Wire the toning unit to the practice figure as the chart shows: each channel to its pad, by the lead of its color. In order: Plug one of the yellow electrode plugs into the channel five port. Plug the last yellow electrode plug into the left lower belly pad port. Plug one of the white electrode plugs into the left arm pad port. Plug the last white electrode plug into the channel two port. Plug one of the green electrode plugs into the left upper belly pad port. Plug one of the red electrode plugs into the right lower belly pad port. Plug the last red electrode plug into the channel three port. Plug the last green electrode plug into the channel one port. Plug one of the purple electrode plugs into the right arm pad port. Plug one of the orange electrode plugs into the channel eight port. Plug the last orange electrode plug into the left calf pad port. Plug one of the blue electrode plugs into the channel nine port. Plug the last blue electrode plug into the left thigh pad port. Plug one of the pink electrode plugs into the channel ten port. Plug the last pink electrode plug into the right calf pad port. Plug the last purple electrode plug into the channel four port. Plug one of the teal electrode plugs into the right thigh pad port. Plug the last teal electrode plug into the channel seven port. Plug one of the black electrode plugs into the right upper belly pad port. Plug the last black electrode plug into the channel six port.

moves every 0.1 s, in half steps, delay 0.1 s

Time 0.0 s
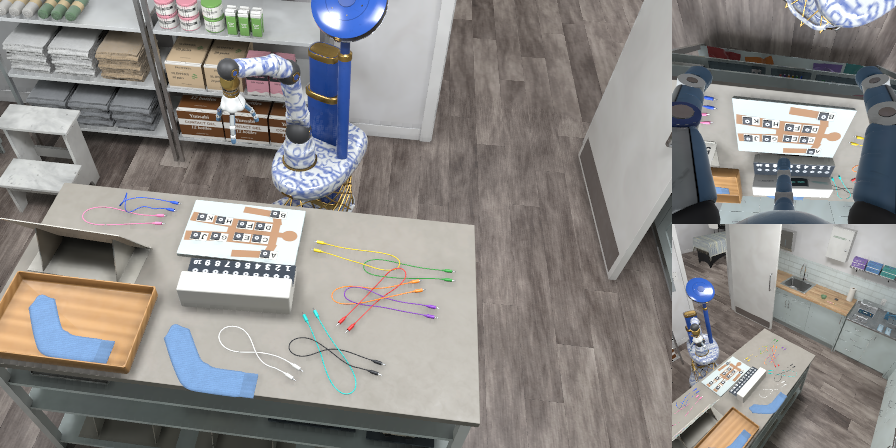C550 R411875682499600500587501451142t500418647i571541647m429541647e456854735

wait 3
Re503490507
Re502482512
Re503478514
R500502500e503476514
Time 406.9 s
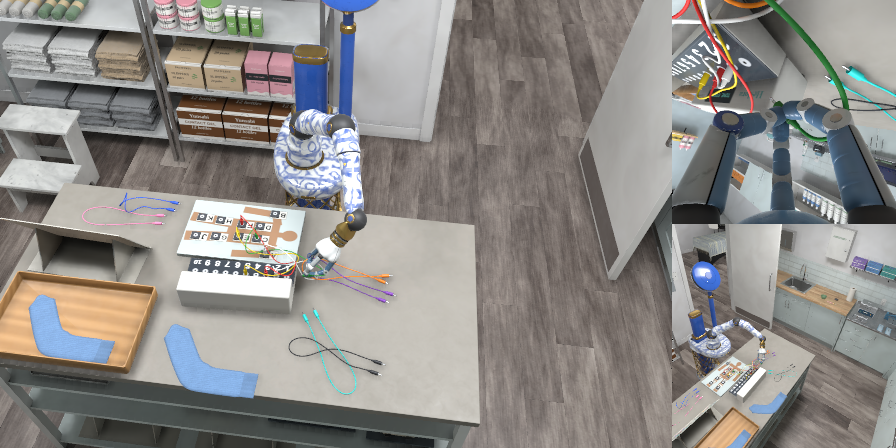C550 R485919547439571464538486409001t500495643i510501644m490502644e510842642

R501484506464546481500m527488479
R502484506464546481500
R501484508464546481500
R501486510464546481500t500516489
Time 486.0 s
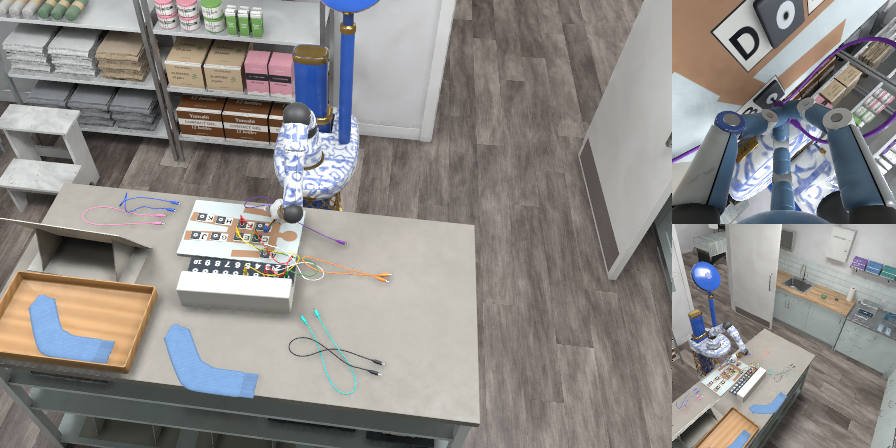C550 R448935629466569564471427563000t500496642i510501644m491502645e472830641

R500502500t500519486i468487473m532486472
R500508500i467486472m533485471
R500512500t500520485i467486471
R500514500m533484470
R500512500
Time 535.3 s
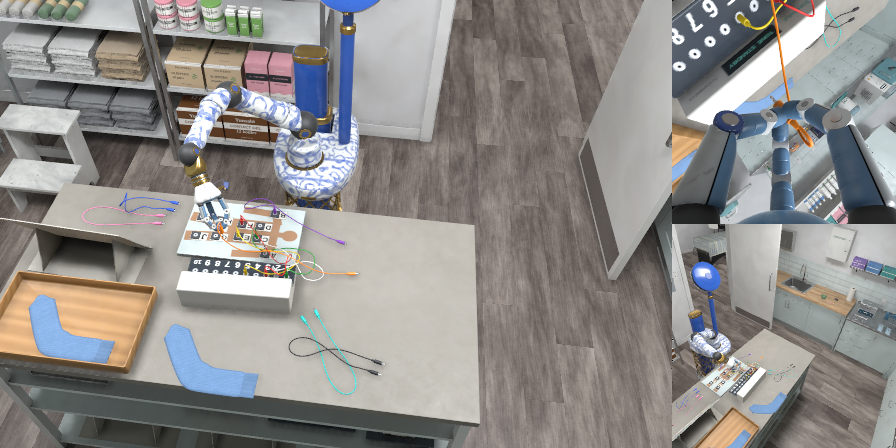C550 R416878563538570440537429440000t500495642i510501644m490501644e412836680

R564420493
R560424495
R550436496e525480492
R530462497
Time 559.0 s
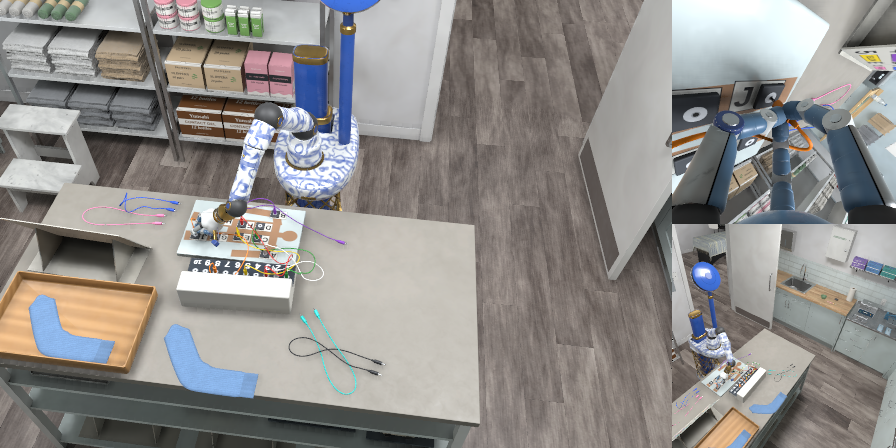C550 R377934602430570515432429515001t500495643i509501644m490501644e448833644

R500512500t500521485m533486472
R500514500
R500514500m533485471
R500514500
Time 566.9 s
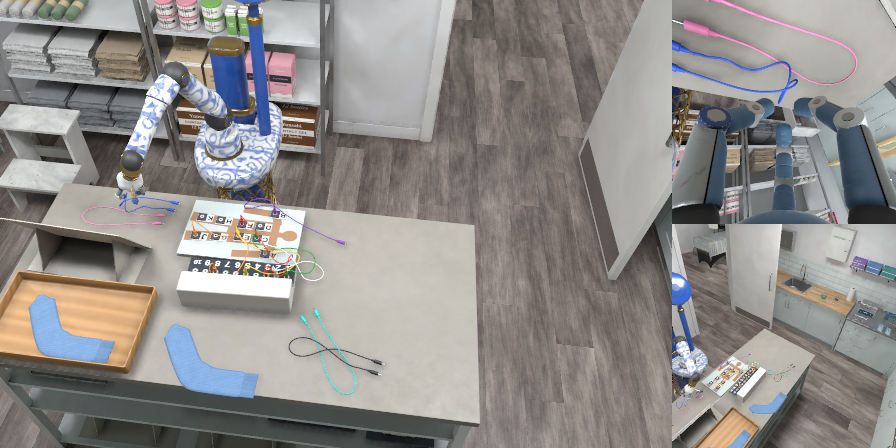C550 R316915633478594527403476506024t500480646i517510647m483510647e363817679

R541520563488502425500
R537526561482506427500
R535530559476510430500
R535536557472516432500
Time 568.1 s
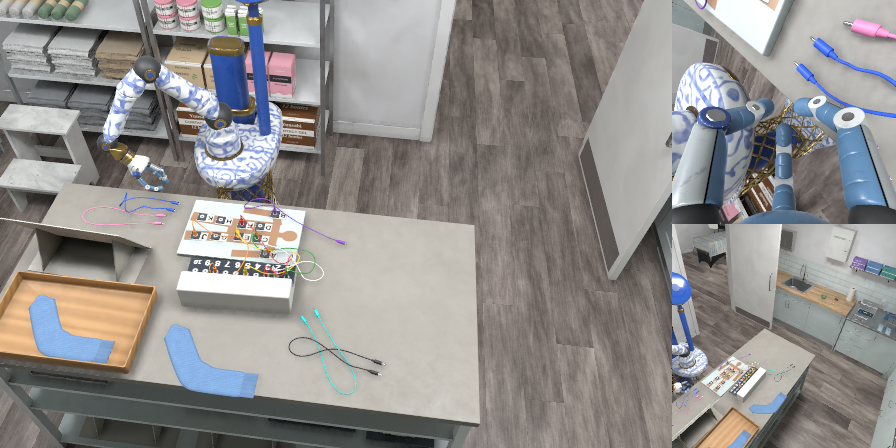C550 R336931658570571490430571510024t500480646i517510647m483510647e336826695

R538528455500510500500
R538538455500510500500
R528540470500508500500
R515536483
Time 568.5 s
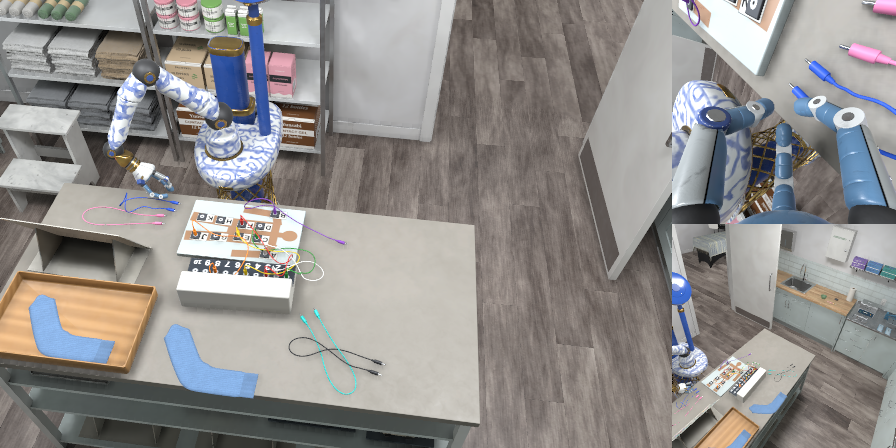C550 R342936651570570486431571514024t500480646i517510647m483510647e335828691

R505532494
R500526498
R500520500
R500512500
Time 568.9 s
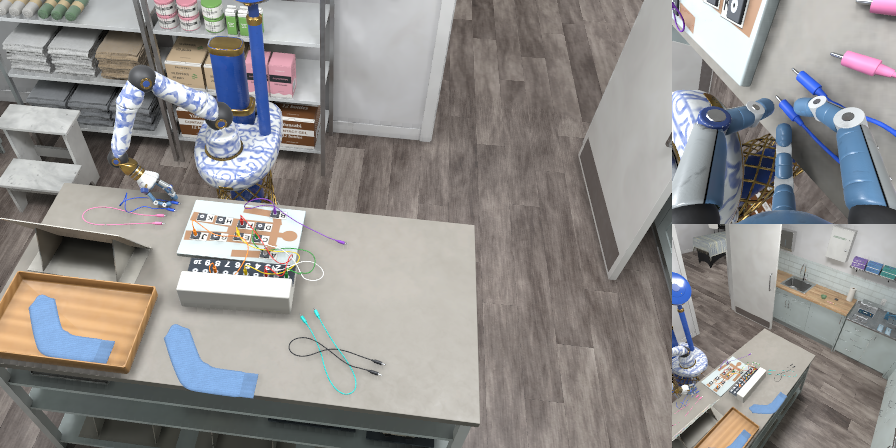C550 R344944648570570485431571515024t500480646i517510647m483510647e331833688

hold
hold
hold
Ri500502500m500502500
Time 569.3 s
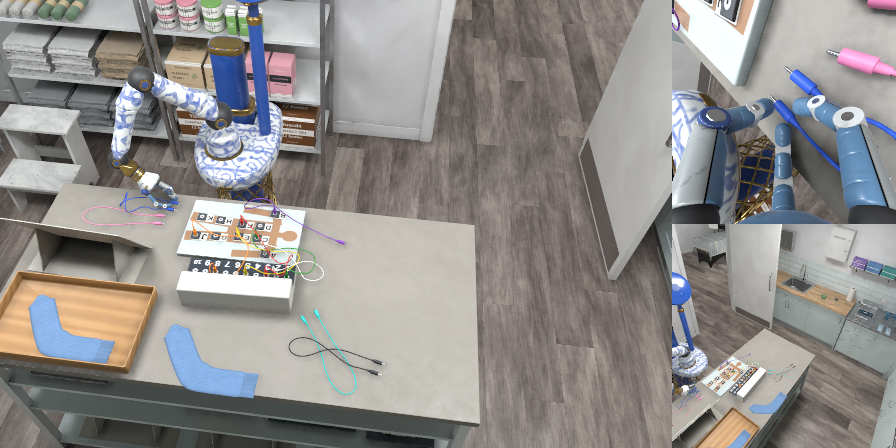C550 R344945648569571485431571515023t500480646i517509646m483509646e331833688

R502502500t500504500i496499500m504499500
R500508500
R500510500t500504500
R500508500t500504500i496500501m503500501
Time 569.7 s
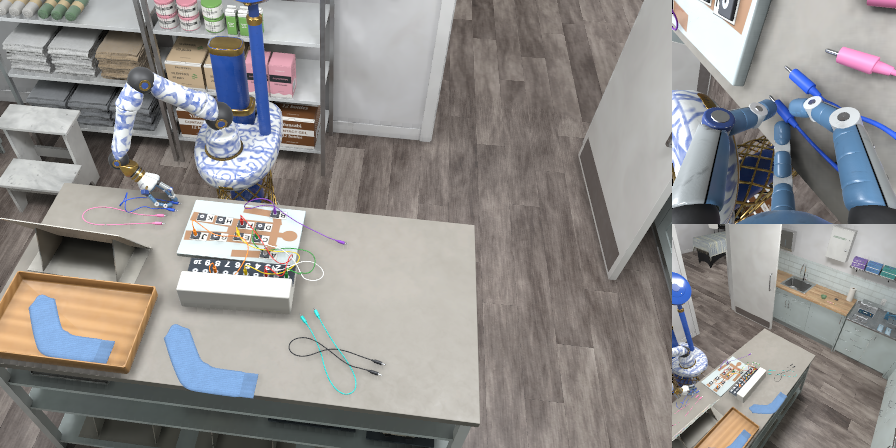C550 R344946648569570485431571515014t500484646i514504645m486504645e330834688

R502506500t500504500m503501501
R502506500t500504500i496502501m504502501
R502506500t500501500i497503500m503503500
R504506500t500510495i486497493m514497493
R504506500t500519488i475491483m524491483
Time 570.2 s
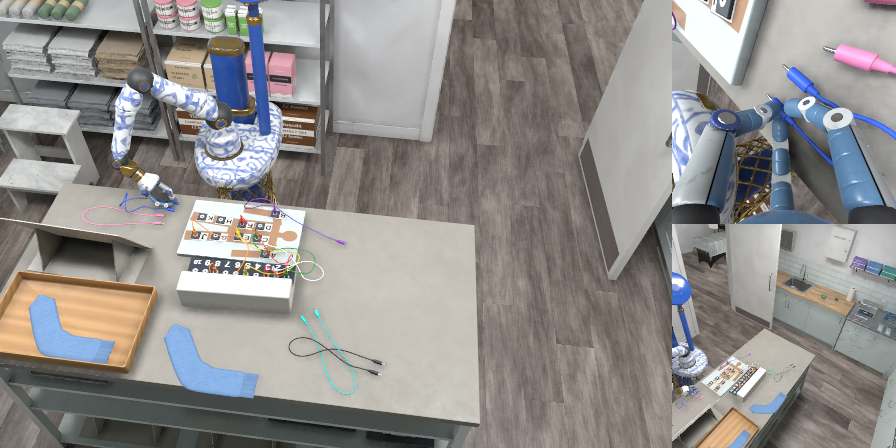C550 R343947648569571485431571515008t500487647i512502646m488502646e330834688

R502506500t500523485i471488477m529489478
Rt500521486i472489478
Ri473491480
R500500500t500519488m527490480
R500488500
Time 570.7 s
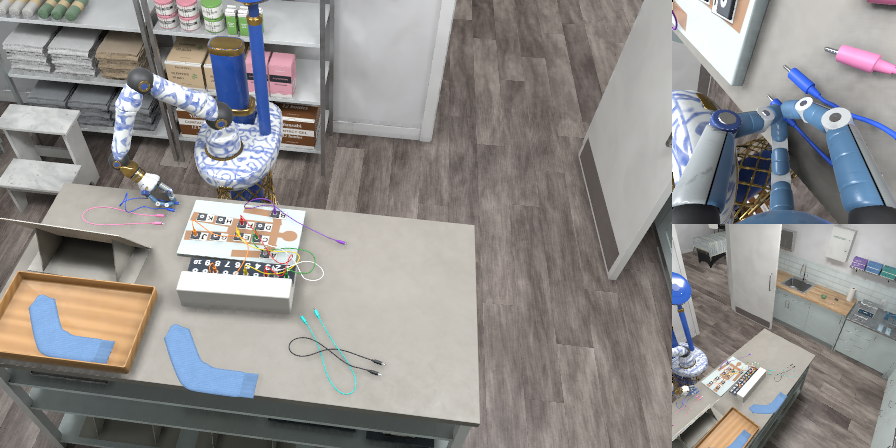C550 R344947648570570485431571515002t500492643i510499644m490500644e330834688

R500478500500500502500
R502472500
R502478500
R500490500
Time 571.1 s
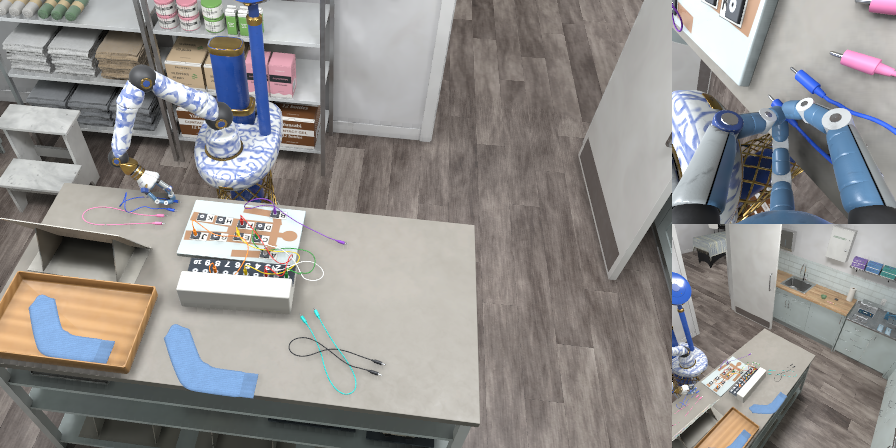C550 R344942648569571485431570515001t500494643i510500644m490501644e333830689

hold
hold
R505462488492496503500
R512422475483492507500
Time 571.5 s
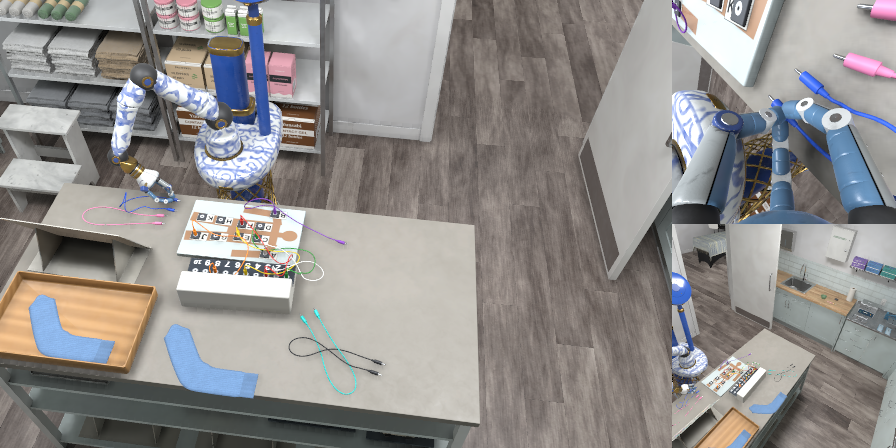C550 R344940648569571485431571514001t500494643i510500644m490501644e336828690

R519402468471486514500
R521394464461478519500
R523398460456474524500
R528406455454472526500
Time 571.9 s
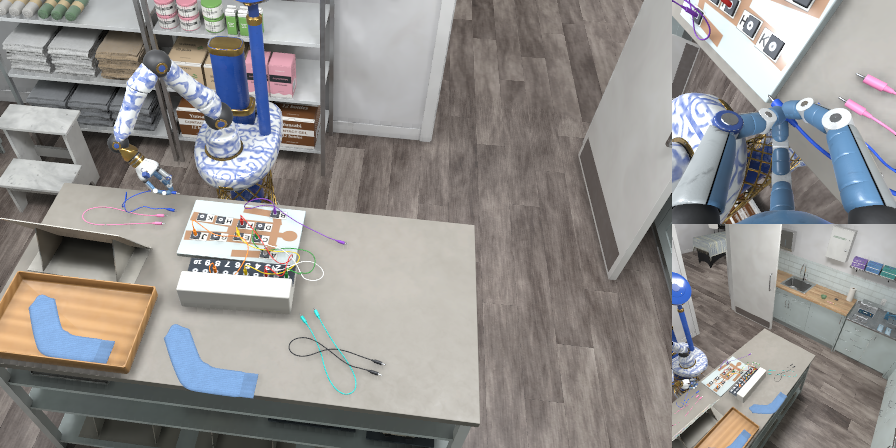C550 R348919640562575476421561488001t500494643i510500644m490501644e354815697

R533424443454472528500
R538444433454472530500
R542464426457472532500
R544480424459472536500
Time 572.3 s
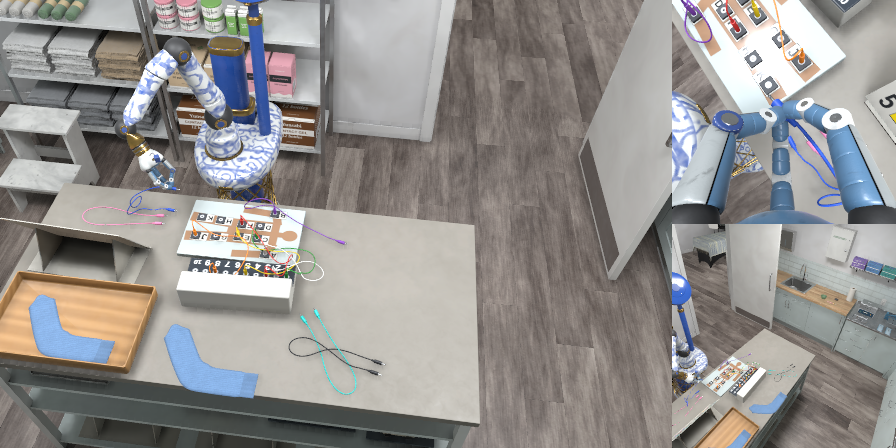C550 R355904626551577462417532454001t500494643i510501644m490501644e369809700

R546492422461472537500
R546498422463472539500
R544500422465472541500
R546500422465472543500
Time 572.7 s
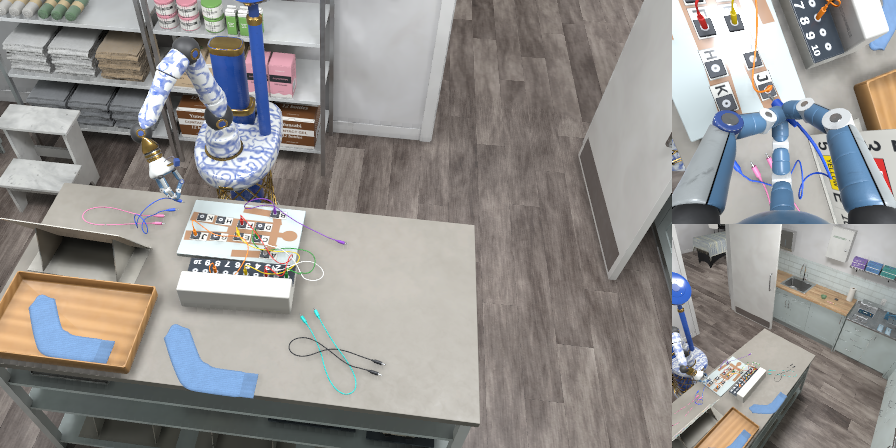C550 R365902609538578450427492432001t500494643i510501644m490501644e373808699

R548500422468472545500i473489479
R547502420470472547500e488508479
R547502416472472547500
R547500414474474548500
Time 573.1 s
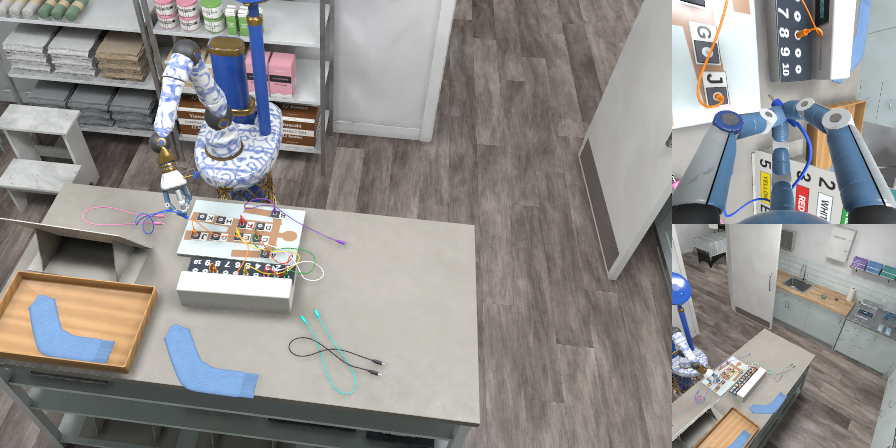C550 R375903590524576440453455424001t500494643i510501644m490501644e371810693

R551504411478476548500
R553508409480476546500
R553530411482478544500
R548556422485482541500i472489479
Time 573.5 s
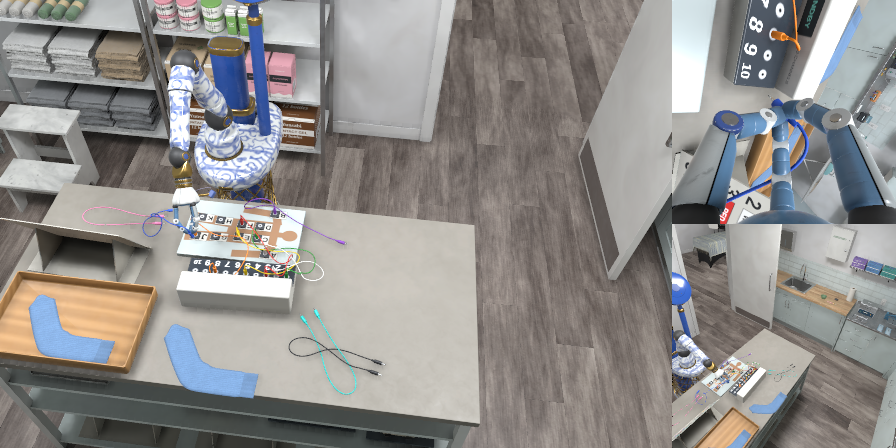C550 R385904570511572431488432427001t500494643i510501644m490501644e377814678

R534572447490488529500
R516574475
R501564492
R500550498
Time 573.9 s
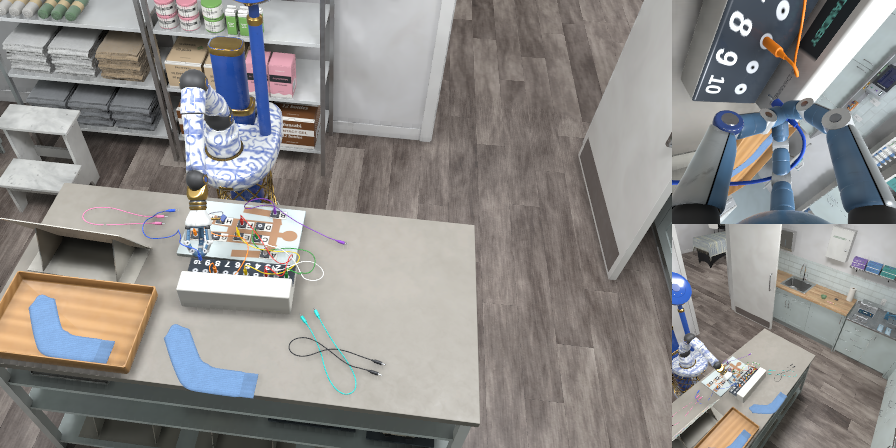C550 R391919560504570428505428431001t500494643i510501644m490501644e382821664

R502528500
hold
R498500502
hold
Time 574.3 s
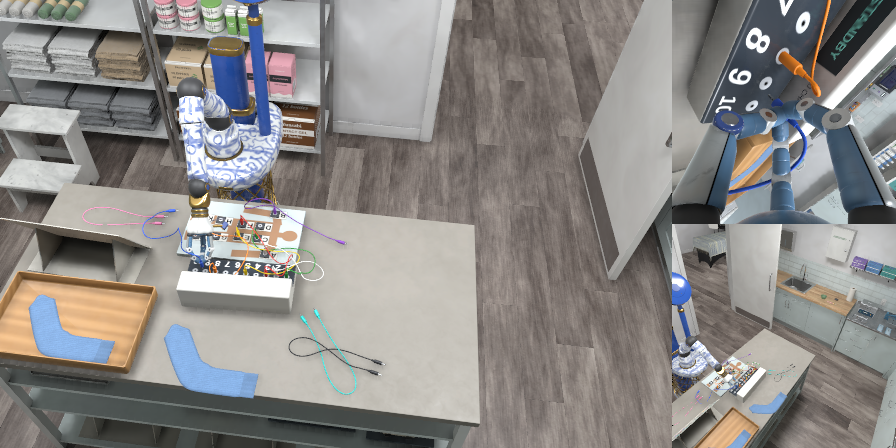C550 R391924560504569428505428431001t500494643i510501644m490501644e381823662

hold
hold
R502500500
R504502500500502498500
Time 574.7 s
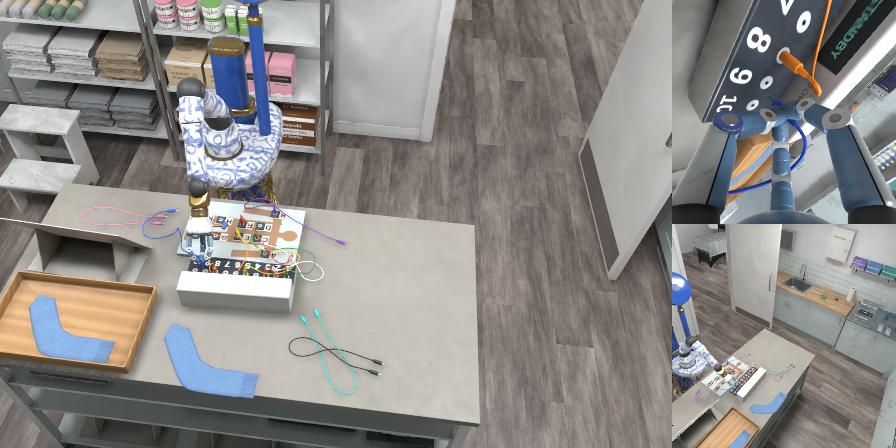C550 R391924560504569428505428431001t500494643i510501644m490501644e381823662

R504504498500504498500e512502495
R506504499500504498500e514502495
R508504499498504496500e508502497
R504504500
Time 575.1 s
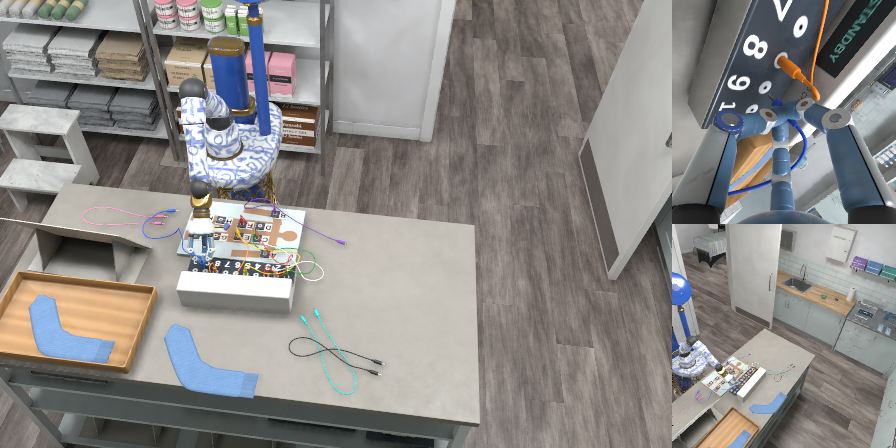C550 R392925560504569427501427431001t500494643i510501644m490501644e383823661

R504504500500502498500
R504506500
R502506500
R500504500
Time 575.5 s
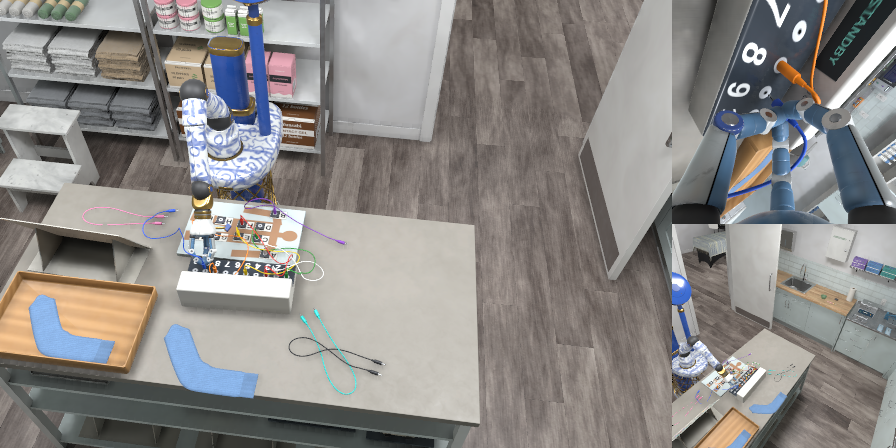C550 R393926560504568427500427431001t500494643i510501644m490501644e384824660

R500504502
hold
hold
R500502500
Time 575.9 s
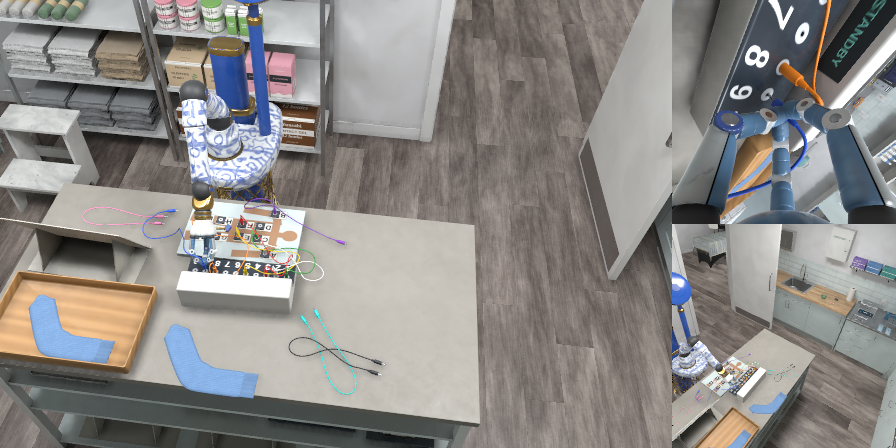C550 R393927560504569427500427431001t500494643i510501644m490501644e384824660

hold
hold
R500500500
R500502500
hold
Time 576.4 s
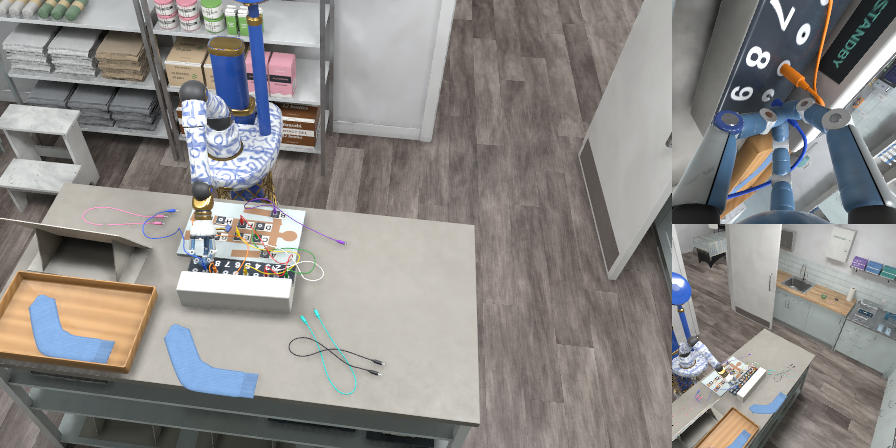C550 R393927560504569427500427431001t500494643i510501644m490501644e384824659

hold
R500502500
hold
R500502500
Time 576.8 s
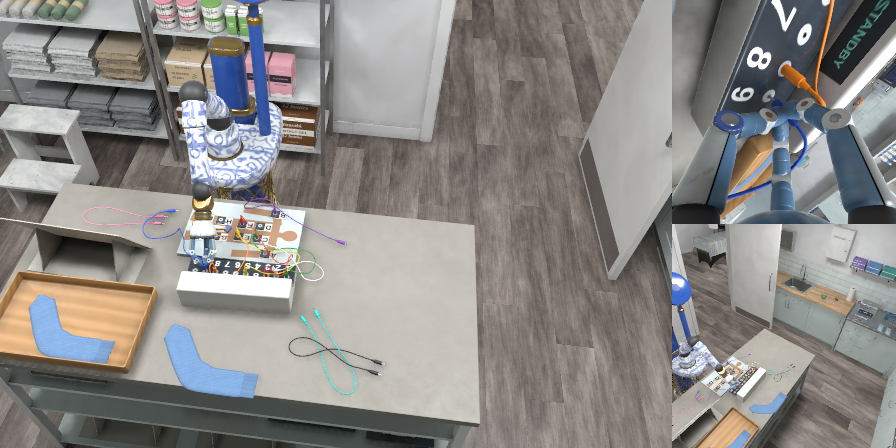C550 R393928560504569427500427431001t500495642i510501644m490501644e384825659

R500502500
R500502500
R500502500
R500500500m528489479
hold
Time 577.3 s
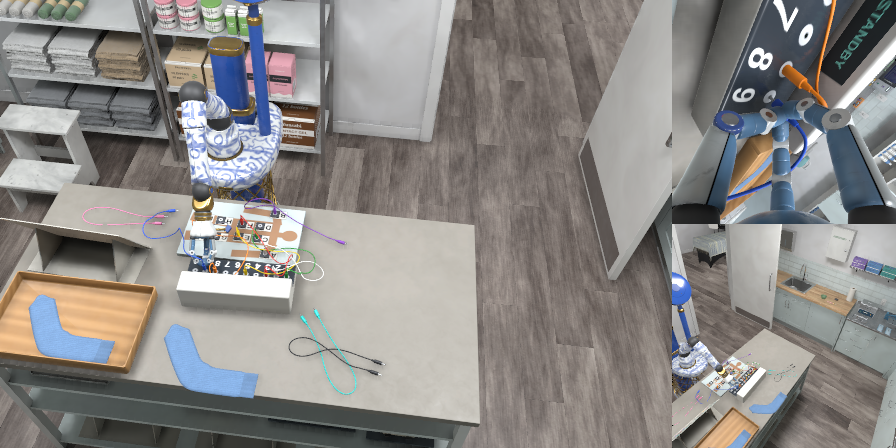C550 R393928560504568427500427431001t500495642i510501644m490501644e383825659

hold
hold
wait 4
R500504502t500520486i468486473m532486473
R500508502t500521485i467486471m533486472
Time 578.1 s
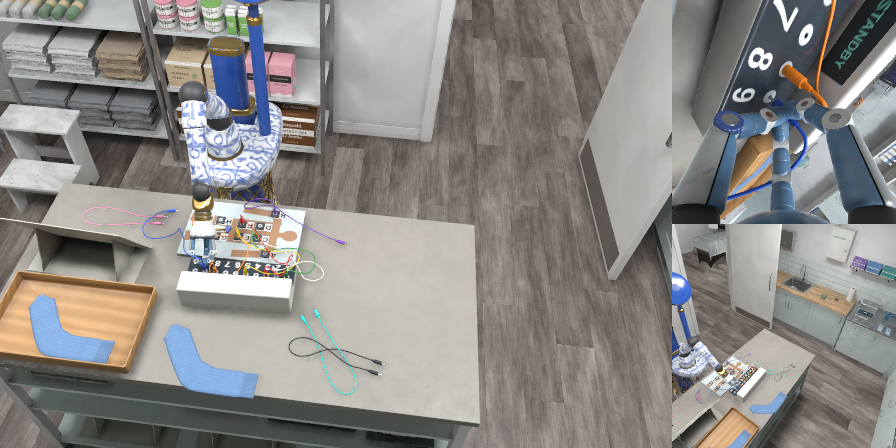C550 R393928560504568427500427432001t500495642i510501644m490501644e383825659

R500514502m533485471
R500516502i466485470
R500514500
R500514502
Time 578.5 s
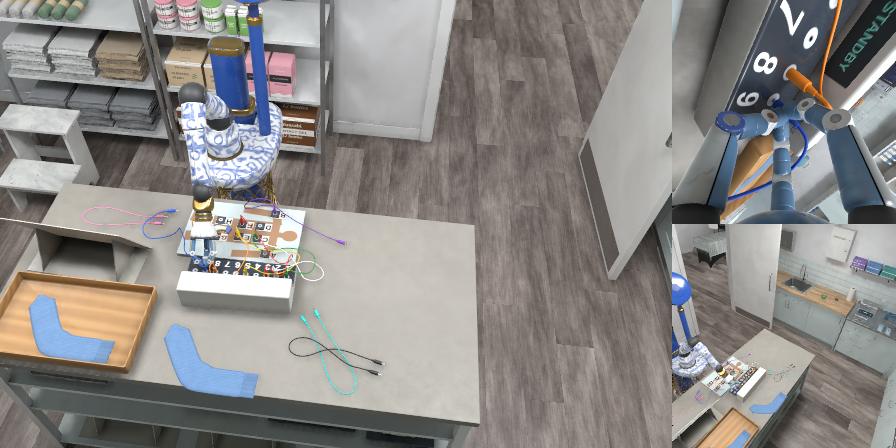C550 R393930560504568427500427432000t500496642i510502645m490502644e383826658

R500516502
R500518502
R500520502
R500522504
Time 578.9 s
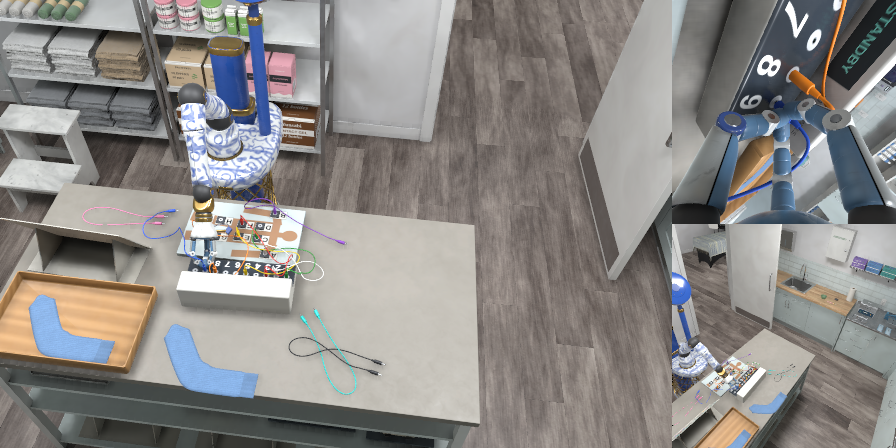C550 R393931560504568426500426432000t500498641i510502645m490502645e383826657

Rm534484470
hold
hold
R500500498500500500500
hold
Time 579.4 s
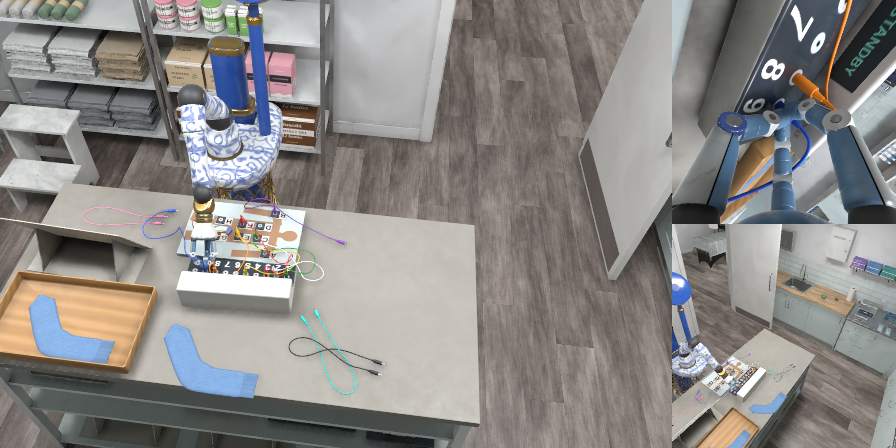C550 R393931560504567426500426433000t500498641i510503645m490503645e382827657

hold
hold
R500500500
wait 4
Rt500514490i470486475m530486476
Rt500502498i484494490m516494490
Rt500490504i499503500m501503500
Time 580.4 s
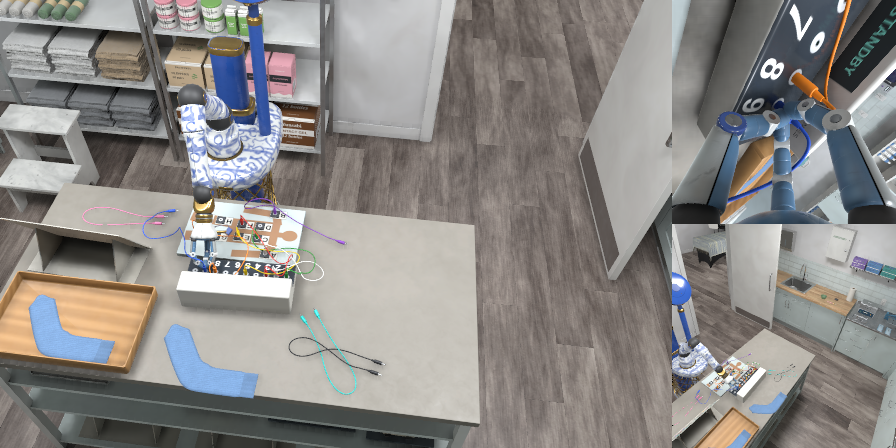C550 R393931560503567426500426433000t500498641i510502645m490502645e382826657

Rt500488505i503506502m497505502
Ri504506502m496506502
Ri504506502m496506502
R500502500t500497501i504505501m496505502
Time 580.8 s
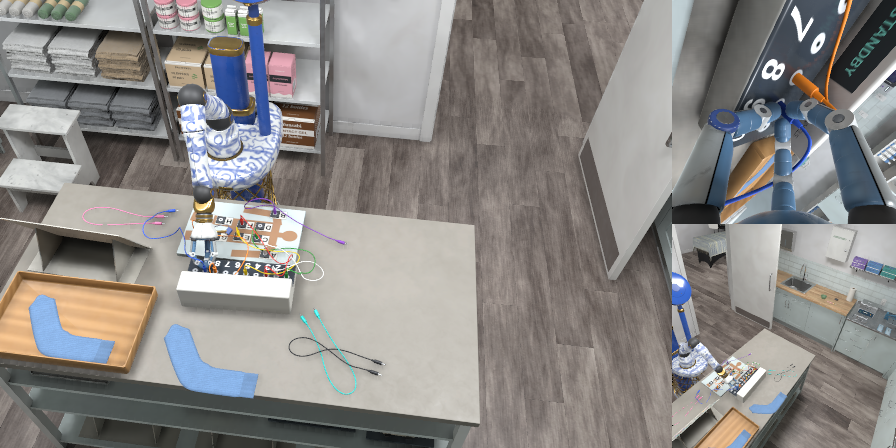C550 R393931560504567426500426433012t500486646i513507647m487506646e382826657

R500506502502500500500i501502500
R500502504504500500500t500495501i501500500m498501500
R498494504m500499499
R499486508t500491502i502500500m499500499
